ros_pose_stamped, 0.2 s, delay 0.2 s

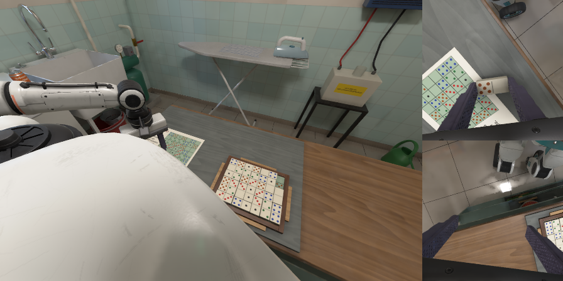R 322 -189 271, 0 0 -100, 0 100 0, 128. L 207 472 67, 0 1 -100, -99 10 0, 58. Base. Head 49 46. Camera 123 60 532, 46 52 -72, 75 -66 0
right_pose: {position: {x: 0.3219, y: -0.1885, z: 0.2705}, orientation: {x: 0.000, y: 1.000, z: 0.000, w: 0.001}}
right_gripper: {position: 0.1280}
left_pose: {position: {x: 0.2075, y: 0.4716, z: 0.0671}, orientation: {x: -0.669, y: 0.743, z: 0.003, w: 0.002}}
left_gripper: {position: 0.0584}
base: {forward: 0.0000, left: 0.0000, turn_left: 0.000}
head: {pan: 0.850, tilt: 0.803}

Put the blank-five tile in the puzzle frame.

right_pose: {position: {x: 0.3220, y: -0.1883, z: 0.2707}, orientation: {x: 0.000, y: 1.000, z: 0.000, w: 0.001}}
left_pose: {position: {x: 0.2790, y: 0.3810, z: 0.0702}, orientation: {x: -0.399, y: 0.917, z: 0.000, w: 0.000}}
left_gripper: {position: 0.0544}
head: {pan: 0.847, tilt: 0.803}
